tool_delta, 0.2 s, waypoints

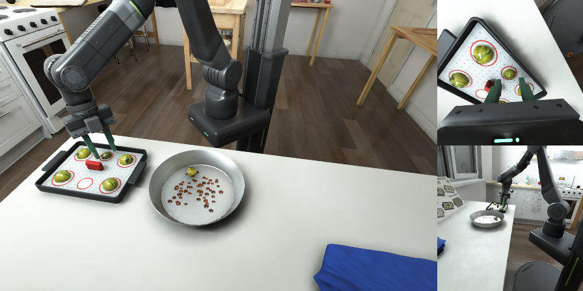R -318 433 459, 14 98 -14, 73 -1 69, 38. Camera 1280, 2 66 75, 100 -3 0

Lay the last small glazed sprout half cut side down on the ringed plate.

R474517480497491494500
